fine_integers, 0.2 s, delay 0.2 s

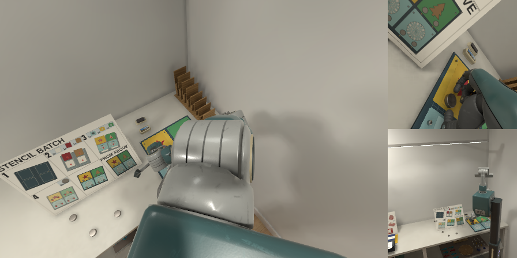R 327 -358 7, -12 -17 -98, 77 -64 1, 23, tips 17 20 107, 17 72 108, 7 44 67, -10 41 59, -22 41 53. Base. Head -77 57. Camera 67 -73 786, 13 -53 -84, -97 -23 0
32712,-35751,675,27429,12860,-2811,2283,1679,2013,10704,1700,7229,10810,668,4364,6693,-981,4147,5909,-2197,4139,5322,0,0,0,-13372,9895

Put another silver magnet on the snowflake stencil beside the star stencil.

32631,-35716,1925,27429,12860,-2814,2648,1628,1759,10699,1646,7540,10793,668,4370,7342,-978,3936,6291,-2166,3998,5832,-12,-1,1,-13378,9887
